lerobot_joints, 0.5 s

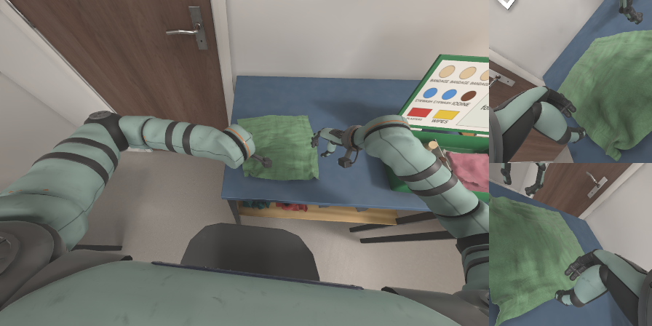R joints 27 54 -22 125 74 -86 45, 446 -204 882, 0 0 -100, 85 53 1, 29, tips 13 18 105, 18 60 105, 3 61 105. L joints 68 37 -72 125 72 -120 134, 412 36 882, 0 0 -100, -100 4 0, 30, tips 13 -18 104, 18 -61 105, 3 -61 106. Torso joints 236. Base. Head 6 54. Camera 132 6 1341, 46 6 -88, 10 -99 -1
{"right_j1.pos": 26.9, "right_j2.pos": 53.8, "right_j3.pos": -22.4, "right_j4.pos": 125.2, "right_j5.pos": 74.3, "right_j6.pos": -86.4, "right_j7.pos": 44.5, "right_grip.pos": 36, "right_thumb_x.pos": 12.7, "right_thumb_y.pos": 18.4, "right_thumb_z.pos": 104.6, "right_index_x.pos": 17.9, "right_index_y.pos": 60.3, "right_index_z.pos": 105.4, "right_middle_x.pos": 3.4, "right_middle_y.pos": 60.5, "right_middle_z.pos": 105.3, "left_j1.pos": 68.2, "left_j2.pos": 37.1, "left_j3.pos": -71.9, "left_j4.pos": 125.4, "left_j5.pos": 72.0, "left_j6.pos": -120.3, "left_j7.pos": 133.8, "left_grip.pos": 37, "left_thumb_x.pos": 12.9, "left_thumb_y.pos": -18.1, "left_thumb_z.pos": 104.4, "left_index_x.pos": 17.6, "left_index_y.pos": -60.5, "left_index_z.pos": 105.3, "left_middle_x.pos": 3.4, "left_middle_y.pos": -60.7, "left_middle_z.pos": 105.7, "t1.pos": 235.8, "forward.pos": 0.0, "left.pos": 0.0, "turn_left.pos": 0.0, "pan.pos": 5.8, "tilt.pos": 54.4}

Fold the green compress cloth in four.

{"right_j1.pos": 31.6, "right_j2.pos": 47.1, "right_j3.pos": -26.5, "right_j4.pos": 119.3, "right_j5.pos": 62.9, "right_j6.pos": -95.7, "right_j7.pos": 66.2, "right_grip.pos": 37, "right_thumb_x.pos": 12.8, "right_thumb_y.pos": 18.1, "right_thumb_z.pos": 104.6, "right_index_x.pos": 17.8, "right_index_y.pos": 59.9, "right_index_z.pos": 105.4, "right_middle_x.pos": 3.4, "right_middle_y.pos": 60.3, "right_middle_z.pos": 105.2, "left_j1.pos": 67.8, "left_j2.pos": 35.7, "left_j3.pos": -71.4, "left_j4.pos": 117.6, "left_j5.pos": 71.1, "left_j6.pos": -120.1, "left_j7.pos": 136.2, "left_grip.pos": 37, "left_thumb_x.pos": 13.0, "left_thumb_y.pos": -18.5, "left_thumb_z.pos": 104.4, "left_index_x.pos": 17.6, "left_index_y.pos": -60.6, "left_index_z.pos": 105.2, "left_middle_x.pos": 3.5, "left_middle_y.pos": -60.0, "left_middle_z.pos": 105.6, "t1.pos": 235.8, "forward.pos": 0.0, "left.pos": 0.0, "turn_left.pos": 0.0, "pan.pos": 5.8, "tilt.pos": 54.4}
